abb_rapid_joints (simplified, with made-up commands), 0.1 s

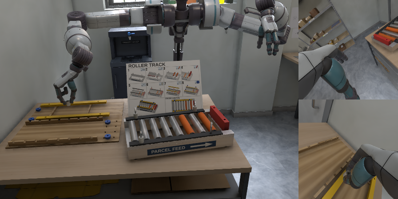R joints 119 84 -117 102 49 -77 100, 599 -688 975, 0 0 -100, 31 -95 0, 5, tips 22 40 153, 24 74 155, 9 56 79. L joints 37 69 5 135 66 -94 40, 525 378 1179, 0 0 -100, -100 0 0, 119, tips 21 14 152, 30 -130 154, 6 -130 154. Torso joints 511. Base. Camera 1812 -271 1512, -91 1 -42, 4 100 -5
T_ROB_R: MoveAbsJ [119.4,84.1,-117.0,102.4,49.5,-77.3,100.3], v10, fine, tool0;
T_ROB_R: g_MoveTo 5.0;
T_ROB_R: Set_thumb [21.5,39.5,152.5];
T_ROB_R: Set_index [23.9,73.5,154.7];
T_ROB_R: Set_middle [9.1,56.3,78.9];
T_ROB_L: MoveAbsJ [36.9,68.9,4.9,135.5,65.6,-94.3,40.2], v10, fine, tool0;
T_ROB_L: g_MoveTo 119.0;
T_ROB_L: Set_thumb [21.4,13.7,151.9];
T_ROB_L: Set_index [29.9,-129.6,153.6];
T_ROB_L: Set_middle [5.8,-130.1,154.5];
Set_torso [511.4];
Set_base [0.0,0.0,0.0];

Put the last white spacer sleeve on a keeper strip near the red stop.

T_ROB_R: MoveAbsJ [118.3,80.8,-115.1,104.8,49.7,-78.8,101.0], v400, fine, tool0;
T_ROB_R: g_MoveTo 0.0;
T_ROB_R: Set_thumb [22.2,47.7,150.0];
T_ROB_R: Set_index [24.8,64.3,151.9];
T_ROB_R: Set_middle [9.1,56.4,78.9];
T_ROB_L: MoveAbsJ [36.8,68.9,5.0,135.4,65.6,-94.2,40.1], v10, fine, tool0;
T_ROB_L: Set_thumb [21.3,13.5,151.9];
T_ROB_L: Set_index [30.0,-129.6,153.6];
